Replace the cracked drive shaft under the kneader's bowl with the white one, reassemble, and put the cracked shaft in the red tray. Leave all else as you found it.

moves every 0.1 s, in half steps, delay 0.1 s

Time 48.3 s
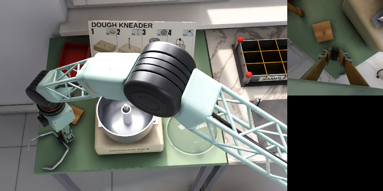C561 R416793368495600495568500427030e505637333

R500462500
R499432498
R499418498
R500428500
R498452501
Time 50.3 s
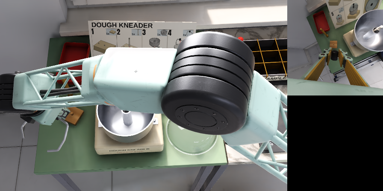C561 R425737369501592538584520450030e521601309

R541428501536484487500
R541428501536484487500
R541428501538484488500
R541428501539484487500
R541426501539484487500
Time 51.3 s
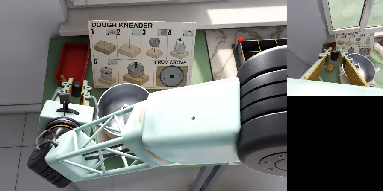C561 R449703370492549587597522496030e540579285

R568484502538486488500
R572494503538486488500
R574500502538486488500
R575502501536486490500
R575502501536486490500
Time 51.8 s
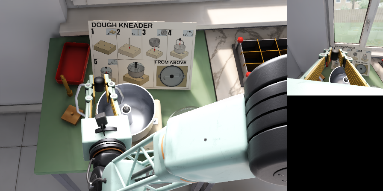C561 R467700370480521596598512518030e540579283

R571506502535488491500
R562514501532490491500
R542542503523496493500
R524572503516500497500
R508598503
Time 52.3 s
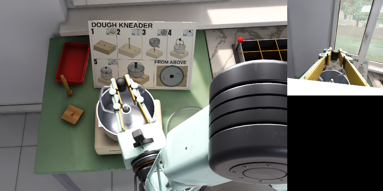C561 R481708370470501595595501530030e527591287

R503610500
R502598499
R500578500
R501554502
R501540502496500498500
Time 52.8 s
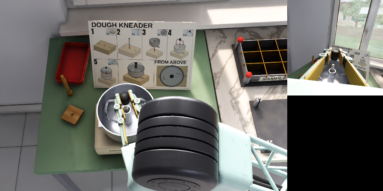C561 R481729370472499596596500528030e509611288

R502530499
R502524499
R500514500
hold
hold
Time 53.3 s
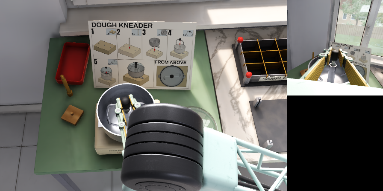C561 R481735370472500596596500528030e505617289

R500500500
hold
R500506500
R500514500
R500518500
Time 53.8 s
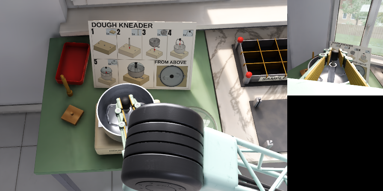C561 R481737370472500596596500528030e504618289

R500516500500500500528
R500510500500500500500
hold
hold
hold
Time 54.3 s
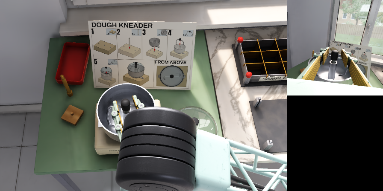C561 R481739370472500596596500528058e502621289

hold
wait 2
R503484492
R507470483500500500518
R515460481493506498500
R522466486486512496500
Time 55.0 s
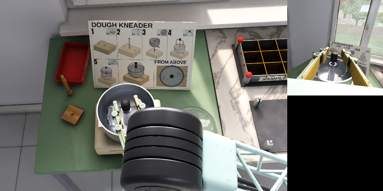C561 R482734368473502596596500527060e506615286

R533474495478518496500
R537490502471522494500
R540496510467524492500
R541496507465526491500
R543496507465526491500
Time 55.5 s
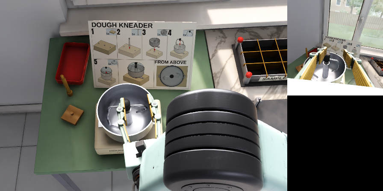C561 R492731368491525597600499510076e523594284

R542496506464526492500
R542496506465524493500
R541496507465524493500
R541498507465526493500
R541500507465526493500
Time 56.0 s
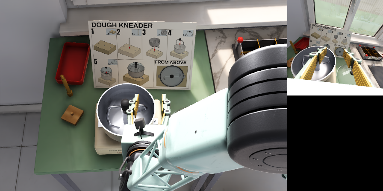C561 R502730369511548587599493492076e537582288

R545504506465526496500
R548510506465524499500
R551516506463522503500
R551522506461518507500
R552530505462516512500
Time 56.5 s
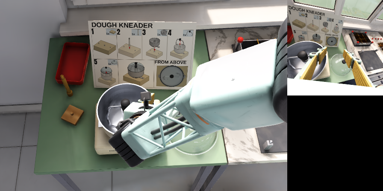C561 R515733371527574562596486474076e553572299

R552536502462516515500
R552542502463514519500
R552544502465514520500
R554546501466514522500
R551546501466514525500
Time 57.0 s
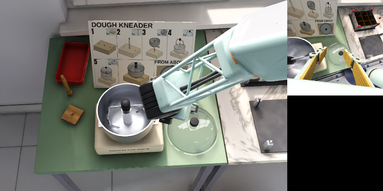C561 R528744371521592534594492466076e567567312

R554546504466514525500
R552546502466512522500
R548544500467512521500
R544540501472510519500
R535530501479508516500
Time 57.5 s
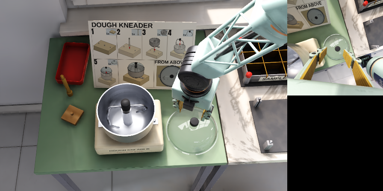C561 R540755372504600507590499457076e578567328

R521520500485506510500
R510508499
hold
hold
hold
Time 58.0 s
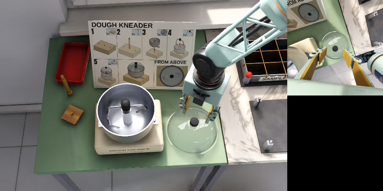C561 R543758372500600500589500455076e581568333

hold
R499514498500500500476
R499528498
R500544500
R502550499
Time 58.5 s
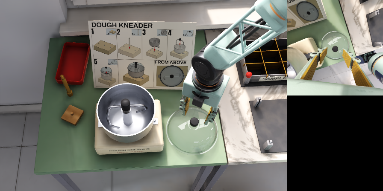C561 R543761372500600500589500455066e579570334

R502554499
R499552498
R500542500
R500532500
R500516500
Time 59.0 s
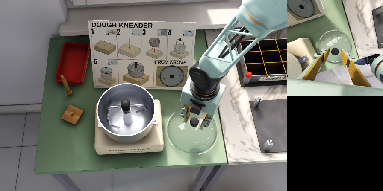C561 R543775372500600500589500455052e570579343

hold
hold
R500498500500500500460
R500500500500500500460
R500500500500500500460
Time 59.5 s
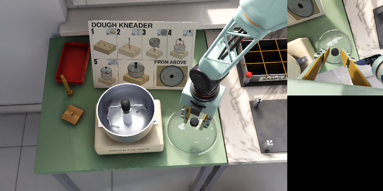C561 R543775372500600500589500455050e570579344

R500500500500500500460
R500500500500500500462
hold
hold
hold
R500488500
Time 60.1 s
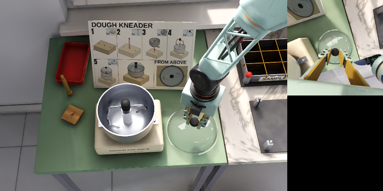C561 R543775372500600500589500455032e570579344

R500470500
R500442500
R500422500
R500416500
R500426500
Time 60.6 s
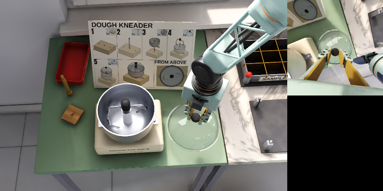C561 R543760372499600501589501455032e579570334

R500448500
R500468500
R500486500
hold
hold
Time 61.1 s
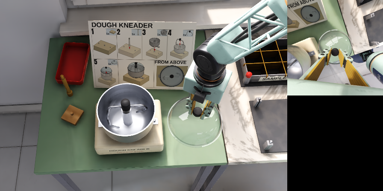C561 R543753371500600500589500455032e584566329

hold
R500484500
R498464501
R500432500
R500410500
R502392499
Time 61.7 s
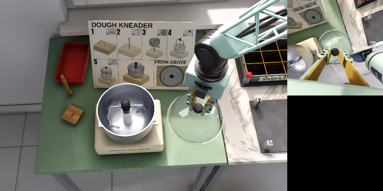C561 R543743372500600501589501455032e588562325

R498388501
R493390501
R480394502
R456406501
R430424502
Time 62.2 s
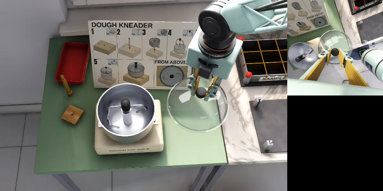C561 R539713372499600501589501454032e604553307

R406454502
R392480504
R386496504
R385500505
R385502505
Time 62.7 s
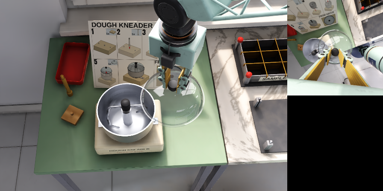C561 R516706372502600500589498454032e593556310

R385502505
R386504504
R391504503
R406516502
R428532502
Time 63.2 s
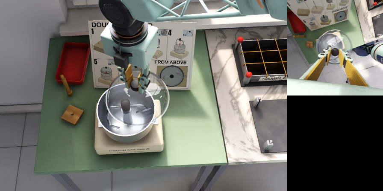C561 R487706373502600500589498454032e574565315

R456558501
R480574502
R494570502
R498558501
R500540500
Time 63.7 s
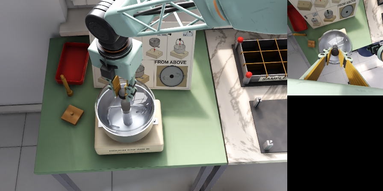C561 R479722373500600500589500455032e562572321

R502532499
R502516499
R500506500
hold
hold
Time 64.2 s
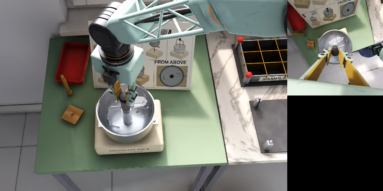C561 R479726373500600500589500455032e561574321

R500500500500500500524
hold
hold
hold
hold
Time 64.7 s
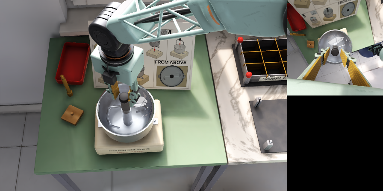C561 R479726373500600500589500455056e561574321

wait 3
R500484500
R498466501500500500494
R488446508504498499500
R472446514509494498500
R446466523517488495500
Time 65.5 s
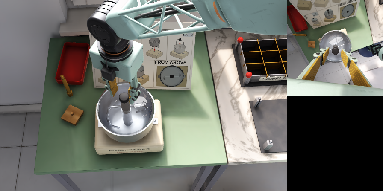C561 R478718374500600502589501455056e563572319

R424490535524484495500
R404512542532482494500
R398518547536480492500
R395522547537478494500
R395528547539478495500
